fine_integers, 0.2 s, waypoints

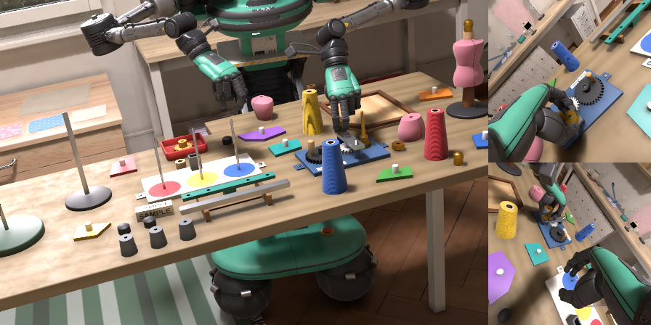R 517 -135 140, 0 0 -100, 71 71 0, 30, tips 15 24 125, 24 69 125, 6 69 126, -10 40 66, -22 39 60. L 569 113 63, -1 0 -100, -100 6 1, 20, tips 16 -30 124, 24 -65 125, 5 -65 125, -10 -40 60, -21 -41 54. Camera 2001 -187 671, -91 4 -42, 11 98 -14
51667,-13455,13971,-12020,-29000,63,2987,1540,2436,12480,2356,6934,12494,593,6913,12582,-993,4031,6608,-2167,3901,5979,56922,11252,6273,21546,-22777,-50,1981,1602,-3021,12357,2392,-6468,12497,463,-6535,12460,-961,-3980,5981,-2112,-4070,5414

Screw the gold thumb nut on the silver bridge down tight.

51693,-13507,14029,-12021,-29001,57,3105,1506,2391,12435,2354,6939,12492,596,6903,12581,-994,4034,6564,-2146,3904,5989,56958,11233,6323,16362,-26688,145,624,1702,-5165,11558,2193,-5368,12147,564,-5435,12011,-966,-3982,5808,-2107,-4114,5214
